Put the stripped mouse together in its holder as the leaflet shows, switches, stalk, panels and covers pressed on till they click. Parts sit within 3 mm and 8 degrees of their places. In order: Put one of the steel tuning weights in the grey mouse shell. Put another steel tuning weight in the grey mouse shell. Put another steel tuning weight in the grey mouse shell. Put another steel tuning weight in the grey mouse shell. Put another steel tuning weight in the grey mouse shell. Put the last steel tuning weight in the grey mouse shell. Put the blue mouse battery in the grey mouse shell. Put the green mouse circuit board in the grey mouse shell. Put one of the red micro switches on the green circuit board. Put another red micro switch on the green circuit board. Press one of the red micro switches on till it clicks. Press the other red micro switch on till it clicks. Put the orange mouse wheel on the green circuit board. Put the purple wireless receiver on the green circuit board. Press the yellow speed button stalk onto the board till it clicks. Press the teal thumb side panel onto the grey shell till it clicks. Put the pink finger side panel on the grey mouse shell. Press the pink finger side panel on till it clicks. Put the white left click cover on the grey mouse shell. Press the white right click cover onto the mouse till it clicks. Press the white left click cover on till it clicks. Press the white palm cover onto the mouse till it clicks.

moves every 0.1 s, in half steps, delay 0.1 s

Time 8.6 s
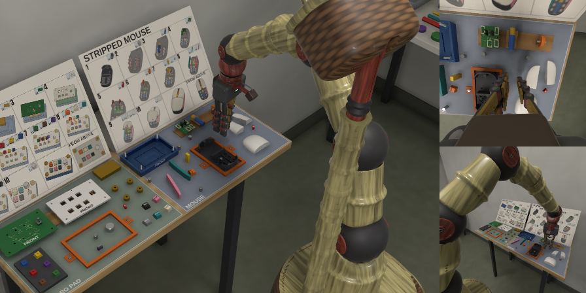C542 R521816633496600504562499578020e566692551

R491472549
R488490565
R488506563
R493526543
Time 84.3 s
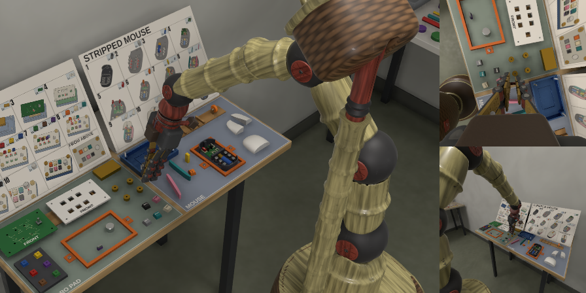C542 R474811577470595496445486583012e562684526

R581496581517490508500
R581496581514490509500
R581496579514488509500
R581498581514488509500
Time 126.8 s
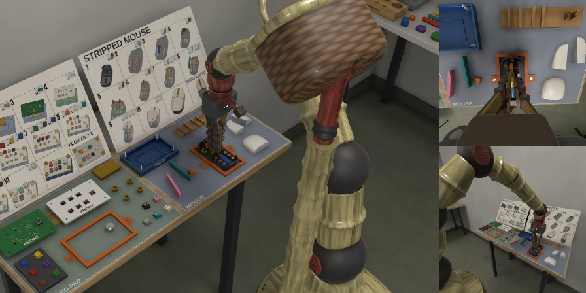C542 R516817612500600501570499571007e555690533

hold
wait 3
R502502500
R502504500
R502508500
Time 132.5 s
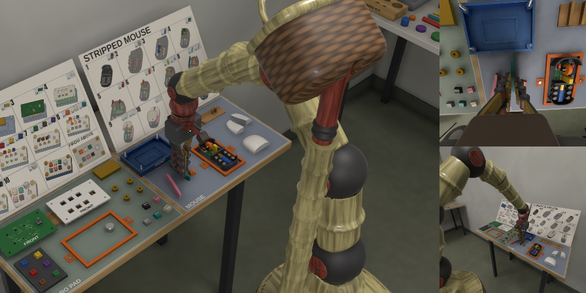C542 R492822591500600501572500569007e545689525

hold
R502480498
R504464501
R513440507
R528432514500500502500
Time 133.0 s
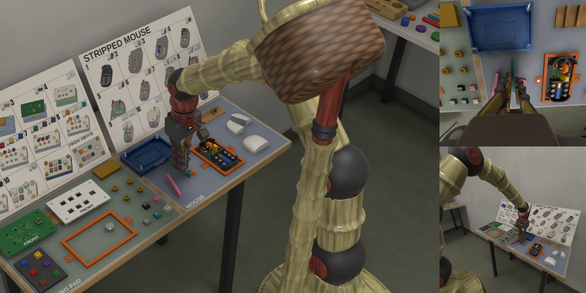C542 R493816591500600501572499569007e547687523

R555442530501500504500
R581466544501500504500
R587488552503498505500
R578500547503498505500
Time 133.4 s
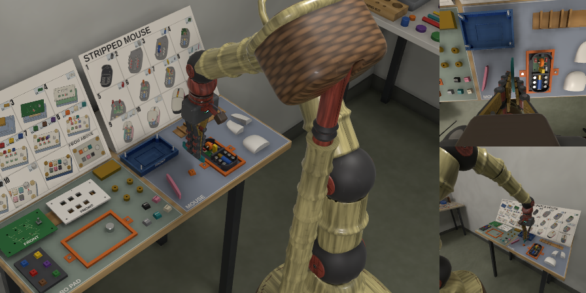C542 R506808599496600502572502570007e556684521

R557518531
R535532516502500500500
R515534505
R506524501
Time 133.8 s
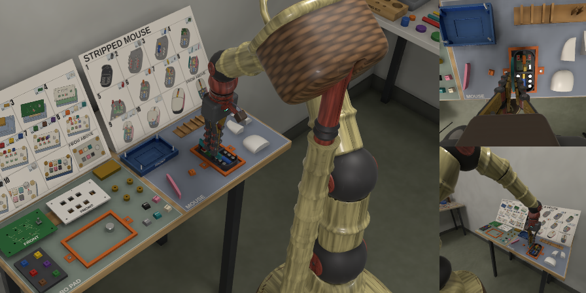C542 R514814603495600503571502570007e558685524

hold
hold
hold
hold
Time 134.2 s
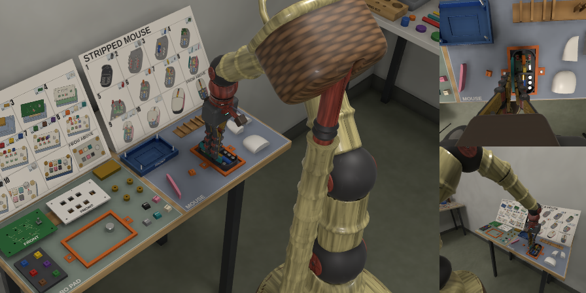C542 R514815603495600503571501570007e558686525

hold
R500502500502500500500
R502506498
R503506497
R503500497500500498500
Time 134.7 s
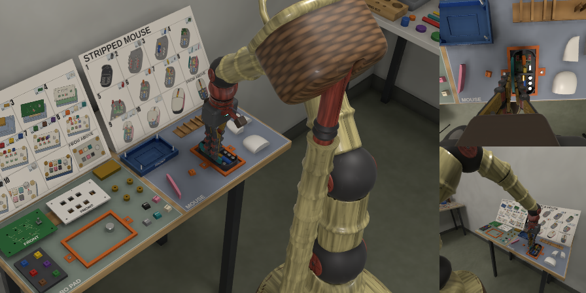C542 R514817603495600504571501570007e557686525

R502500498497500495500
R502500500493500492500
R500502502
R500500500497500497500
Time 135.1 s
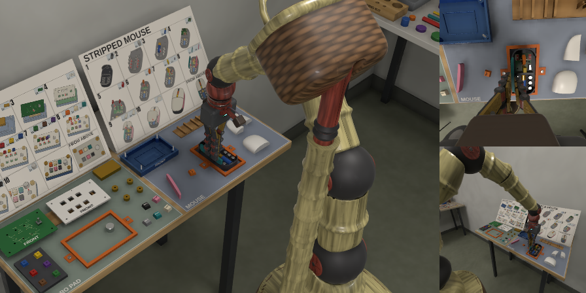C542 R514817603499600501571500570007e556687527

hold
hold
hold
hold
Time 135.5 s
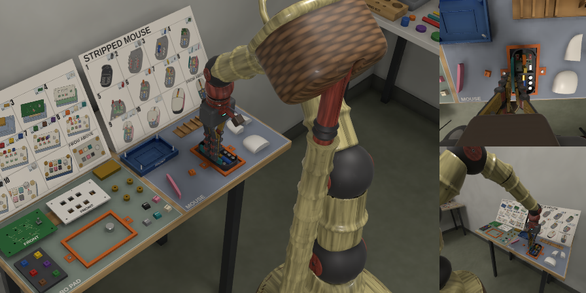C542 R514817603499600501571500570007e555687527

hold
hold
R500498498
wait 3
R502504500
R502512500
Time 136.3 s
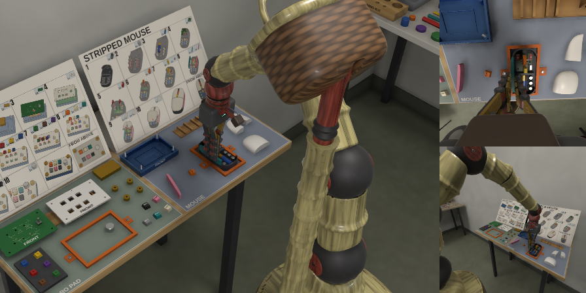C542 R514818603499600501571500570007e555687528

R502512500
R502508498
R502504498
R502504498
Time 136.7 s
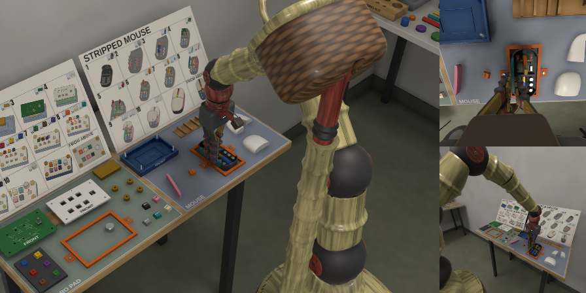C542 R514820603499600501571500570007e555688529

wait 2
R502502498
R502498498
R502496498498500502500
R502494498
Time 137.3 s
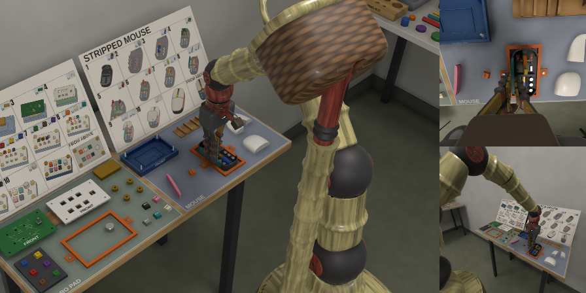C542 R514820603499600501571500570007e555688529

hold
hold
R502498498
R500502498
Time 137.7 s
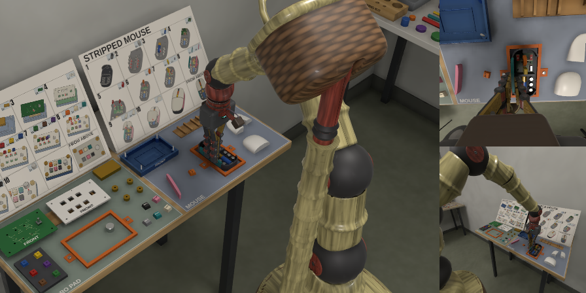C542 R514820603498600500571501570007e555688529

R500504498
R502504498
R502502500
hold
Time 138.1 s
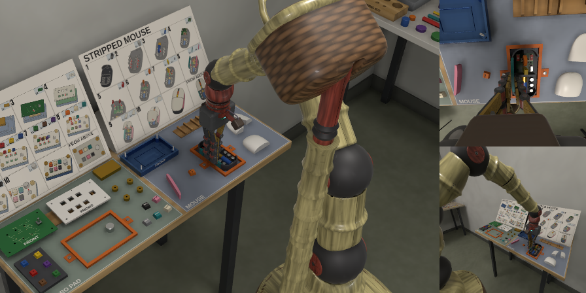C542 R514821603498600500571501570007e555689529

hold
R502502498
R502506498
R502510498
R502514500
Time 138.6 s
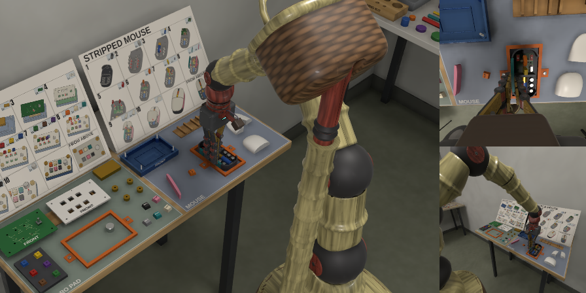C542 R514821603498600500571501570007e555689529

R502518500
R502520500
hold
R502520498
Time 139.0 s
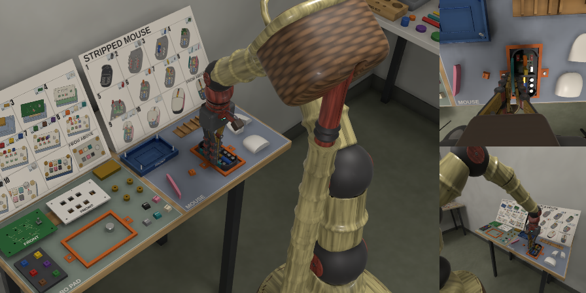C542 R514821603499600501571500570007e554689530

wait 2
R502514498
R502510498
R500504498
R500498498500500502510
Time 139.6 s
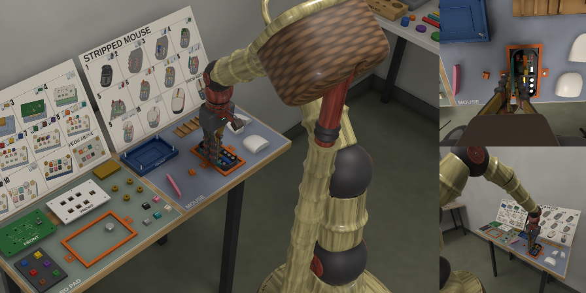C542 R514821603499600500571501570007e554689530

R500498498500500502505
hold
hold
hold
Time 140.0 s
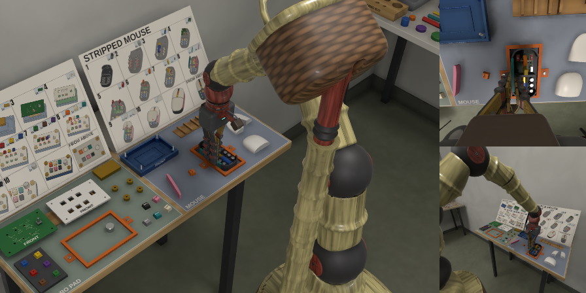C542 R514821603499600500571501570010e554689529

hold
hold
hold
R502486500
R500470498500500500506
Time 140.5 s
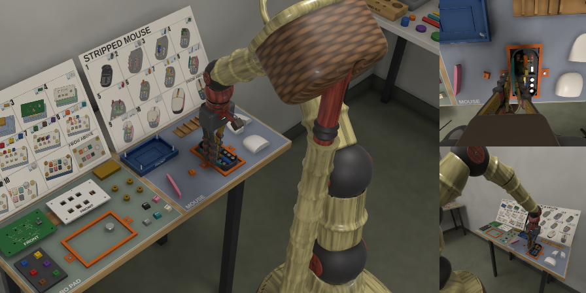C542 R514820603498600500571501570012e555689529

R488452487500504500500
R474450470500508500500
R450464448500516500500
R434482435500522500500
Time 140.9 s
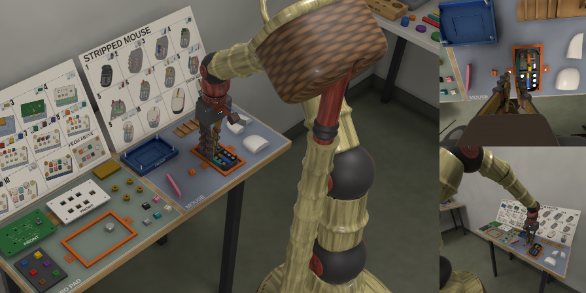C542 R509812598498600500575501566016e555685523

R424496424500524498500
R426500425500524498500
R431504432500522500500
R443512443500520502500
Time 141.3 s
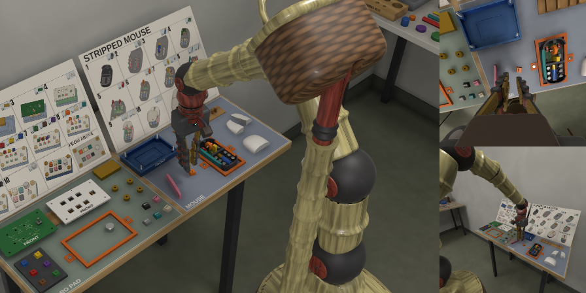C542 R493812584500600501585499553018e550684517

R460522457498516502500
R476530470498510502500
R489530485
R497522495500502502500
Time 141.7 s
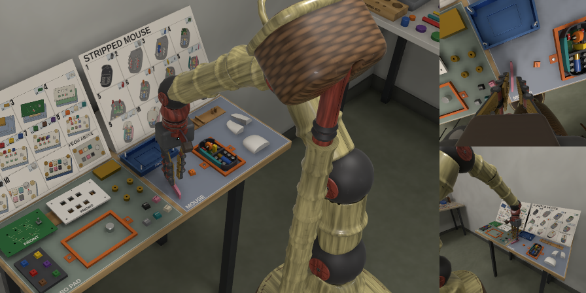C542 R487818577500600501589500546018e546686517

Re485502513
R502500498
R502498498500500500500
hold
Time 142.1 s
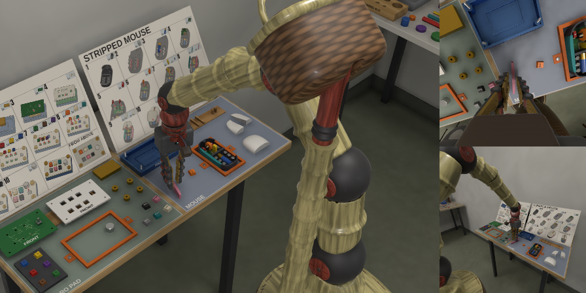C542 R487820577500600501589500545018e545686517

hold
R502500500
R502506500
R502508500
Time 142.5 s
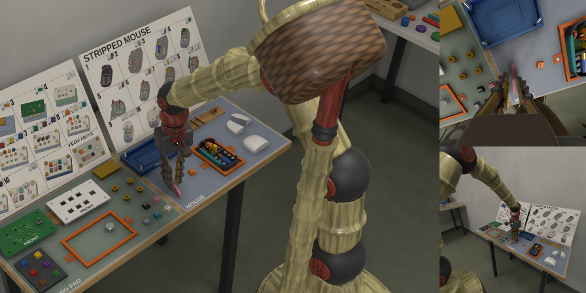C542 R486820577500600501589500545018e545687518

R502506500
hold
hold
R502498498500500500482
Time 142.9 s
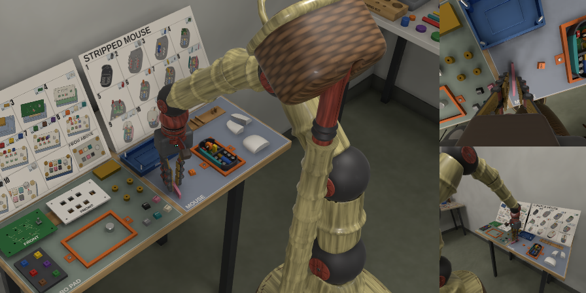C542 R486822577500600501589500545018e544687518

hold
hold
R502496500
hold
hold
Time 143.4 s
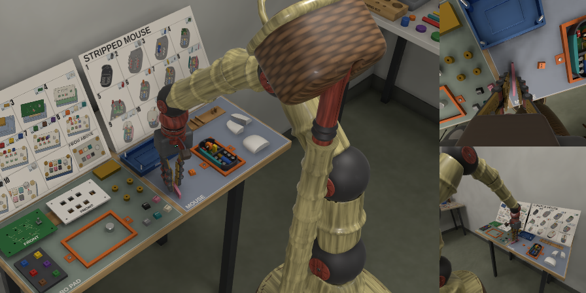C542 R486822577500600501589500545009e544687518

hold
hold
hold
hold
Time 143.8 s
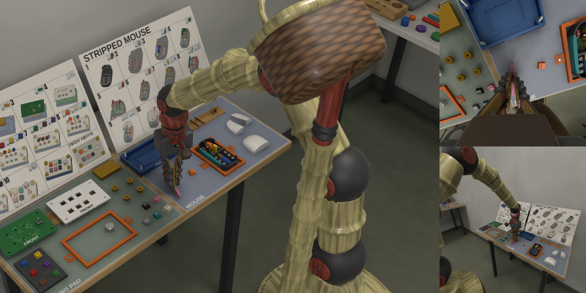C542 R486822577500600501589500545007e544687518

hold
hold
R504496499
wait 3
R502480500
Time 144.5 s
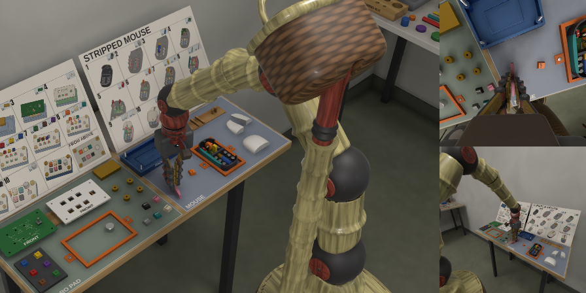C542 R487822577500600501589500545007e544687518

R505462503500498500500
R517442518502494502500
R536438534502492502500
R555446557502488500500
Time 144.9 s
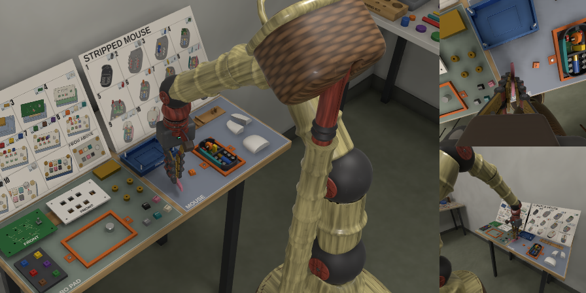C542 R490813580499600501588500548007e549684516

R570462572502484500500
R578480582502482500500
R582490585502482500500
R582496585504482501500
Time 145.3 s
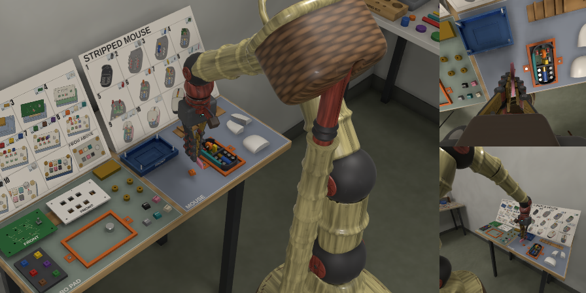C542 R504808596498600502581501558007e555683520

R580498585504482501500
R575502578504484501500
R567506568504486499500
R549518549504490499500
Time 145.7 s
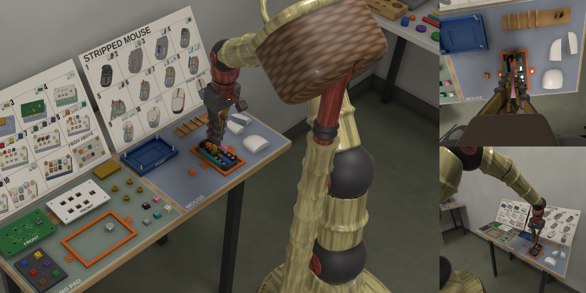C542 R519808612496600503574501567007e559685527

R531532529502494498500
R514534513
R503526503
R500512498502500500500
